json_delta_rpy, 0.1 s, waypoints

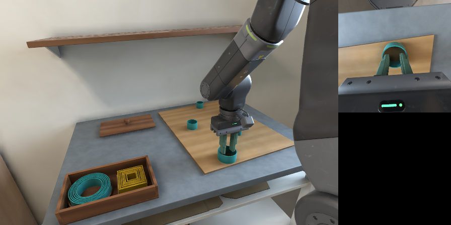R 411 -12 48, 0 0 -100, -1 100 0, 25. Base. Camera -43 304 437, 88 -23 -42, -28 -96 -5

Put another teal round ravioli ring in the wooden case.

{"arm": {"position": {"x": 0.2, "y": 0.1, "z": -15.5}, "rotation": {"roll": 0.1, "pitch": 0.0, "yaw": 0.0}}, "base": {"forward": -0.3, "left": -0.1, "turn_left": 0.0}}
